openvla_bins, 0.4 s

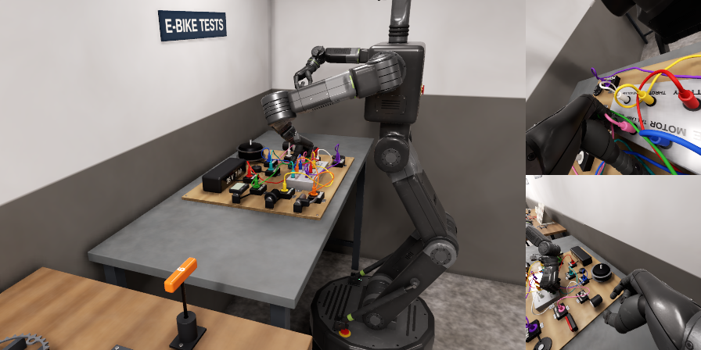R 199 -409 1945, 10 96 -24, -99 7 -14, 12, tips 15 28 124, 15 66 125, 6 43 74, -10 40 66, -21 39 59. L 172 -55 1704, 2 85 52, -91 23 -35, 56, tips 38 31 112, 19 -39 60, 6 -41 64, -10 -37 59, -21 -37 54. Base. Camera 1421, -2 -94 -35

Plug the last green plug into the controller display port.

128 128 128 128 128 128 33 128 128 128 128 128 128 128 128 128 128 128 128 128 128 128 127 122 126 128 128 128 150 128 128 128 128 128 128 128 128 128 128 128 128 128 128 128 128 128 128
